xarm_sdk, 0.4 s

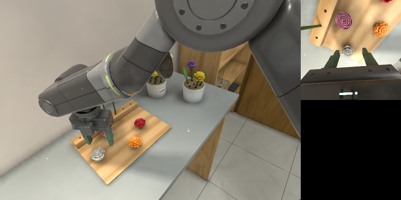R 478 477 82, -1 0 -100, -39 -92 1, 64. Camera 73 385 541, 76 -16 -63, -26 -96 -6
arm.set_servo_cartesian([477.7, 476.7, 81.5, 179.7, 0.6, -22.9])
arm.set_gripper_position(491)

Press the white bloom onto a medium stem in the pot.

arm.set_servo_cartesian([467.2, 496.7, 68.1, 180.0, 0.1, -22.7])
